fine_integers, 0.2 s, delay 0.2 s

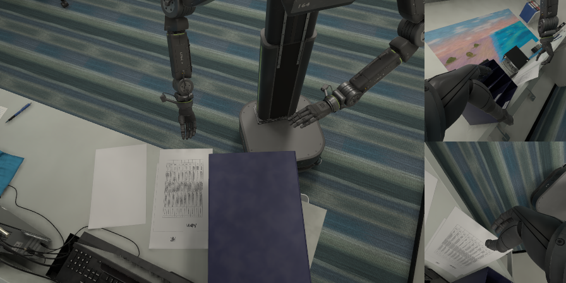R 226 -510 39, 95 -17 -26, -26 5 -97, 24, tips 12 21 105, 18 58 105, 3 58 106, -11 58 102, -23 60 92. L 310 -81 121, 22 -68 -69, -22 66 -72, 81, tips 13 11 103, 19 -107 95, 3 -111 99, -12 -107 94, -28 -96 80. Camera 853 -400 1181, -45 0 -89, 17 98 -9
22618,-51016,3929,-12915,15506,-11868,2403,1244,2112,10473,1752,5756,10524,319,5794,10551,-1100,5782,10238,-2338,5992,9200,30982,-8071,12098,-4445,27481,-11701,8060,1275,1067,10307,1949,-10679,9481,318,-11091,9919,-1250,-10743,9437,-2791,-9637,7960

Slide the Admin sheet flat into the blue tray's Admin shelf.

23916,-51359,370,-11486,13810,-13145,2207,1244,2212,10473,1752,5656,10524,316,5755,10574,-1000,5682,10238,-2338,5892,9200,30914,-8019,12131,-4449,27474,-11710,8060,1264,1033,10331,1943,-10690,9482,325,-11028,9924,-1246,-10757,9428,-2765,-9612,8035
